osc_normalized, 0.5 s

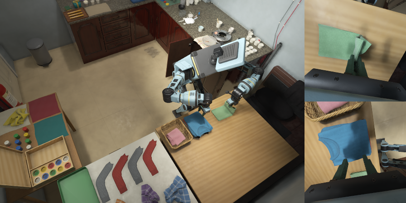R 471 -302 936, 0 0 -100, -100 1 0, 45. L 497 28 858, 0 7 -100, 1 100 7, 8. Base. Camera 1038 -1097 2361, -49 27 -83, 45 89 3

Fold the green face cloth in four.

[0.001, -0.140, 0.003, 0.000, 0.000, 0.000, 0.18, 0.004, -0.285, 0.001, 0.094, -0.004, 0.000, 0.85, 0.000, 0.000, 0.000]
